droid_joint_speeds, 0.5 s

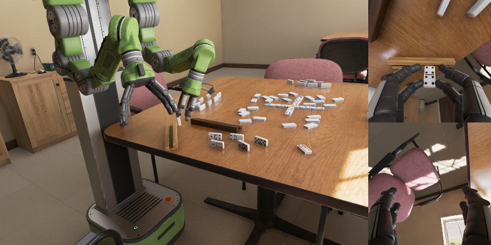R joints 7 -25 82 73 124 132 55, 526 -284 971, 40 -18 -90, 41 91 0, 126, tips 18 -74 147, 18 74 147, -18 74 147, -18 -74 147. L joints -18 -14 77 44 128 164 -99, 413 4 860, -30 -25 -92, 63 -78 1, 34, tips 18 25 147, 18 -25 146, -18 -19 145, -18 19 145. Torso joints 658. Camera 1053 -776 1219, -59 72 -36, 79 60 -9

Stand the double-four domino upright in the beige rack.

[0.00, 0.00, 0.00, 0.00, 0.00, 0.00, 0.00, 0.00, 0.000, 0.000, 0.000, 0.000, 0.000, 0.000, 0.000, 0.000, 0.000, 0.000, 0.000, 0.000, 0.03, -0.26, -0.11, 0.27, 0.19, -0.03, 0.07, 0.73, 0.000, 0.000, 0.000, 0.000, 0.000, 0.000, 0.000, 0.000, 0.000, 0.000, 0.000, 0.000, 0.000]
